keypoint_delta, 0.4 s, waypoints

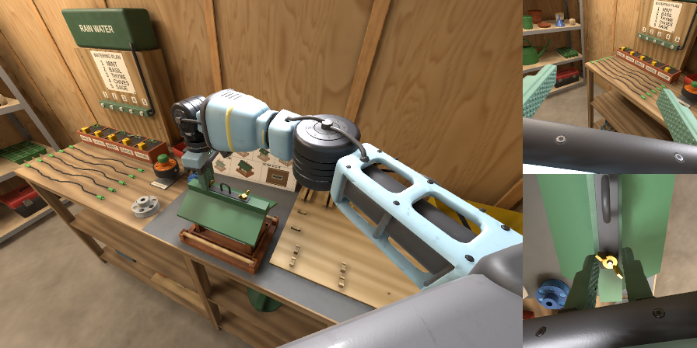R -157 385 451, 0 100 0, -23 0 -97, 26. L -610 158 18, -45 9 89, 88 17 44, 110. Base. Head -16 38. Camera 594, 0 62 79, 100 0 0

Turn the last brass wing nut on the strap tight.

R500495500500499500500499500 L500500500 B500500500
